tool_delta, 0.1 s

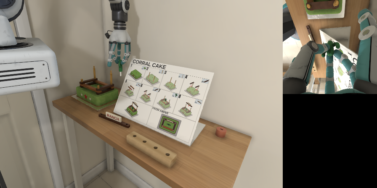R -101 180 843, -1 100 -4, 99 1 -12, 14, tips 0 -14 146, 90 -29 145, 10 13 146, -9 12 146, -89 -29 146. Base. Camera 1257, 1 39 92, 100 -3 0

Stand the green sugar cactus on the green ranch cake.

R520456517501501470486t500507496i501500500m497496497r504495497l500500500 B500500500
